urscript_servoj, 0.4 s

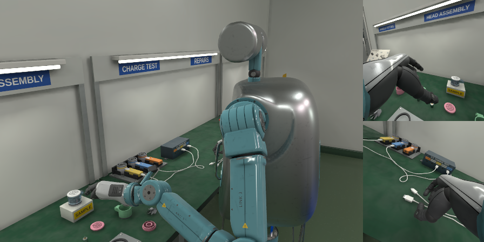R joints -57 54 33 97 107 -27 -25, 259 -523 38, 8 34 -94, 97 -23 0, 13, tips 17 27 106, 17 67 108, 6 44 74. L joints -12 31 1 132 3 -40 74, 469 277 207, 65 -44 -62, -74 -55 -39, 57, tips 15 3 125, 15 -96 125, 7 -44 74. Torso joints 362. Base. Camera -34 907 656, 34 -90 -26, -94 -34 -2
servoj([-0.9976, 0.9397, 0.5757, 1.6950, 1.8651, -0.4725, -0.4366]) # right
rq_move(220) # right
set_thumb([0.017, 0.027, 0.106]) # right
set_index([0.017, 0.067, 0.108]) # right
set_middle([0.006, 0.044, 0.074]) # right
servoj([-0.2055, 0.5416, 0.0218, 2.2963, 0.0480, -0.6912, 1.2847]) # left
rq_move(103) # left
set_thumb([0.015, 0.003, 0.125]) # left
set_index([0.015, -0.096, 0.125]) # left
set_middle([0.007, -0.044, 0.074]) # left
set_torso([0.362])
set_base([0.000, 0.000, 0.0000])

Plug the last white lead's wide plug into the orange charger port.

servoj([-0.9469, 0.9230, 0.5315, 1.7235, 1.7613, -0.4712, -0.3646]) # right
servoj([-0.2040, 0.5435, 0.0232, 2.3003, 0.0500, -0.6957, 1.2852]) # left
set_middle([0.007, -0.044, 0.075]) # left
set_torso([0.361])
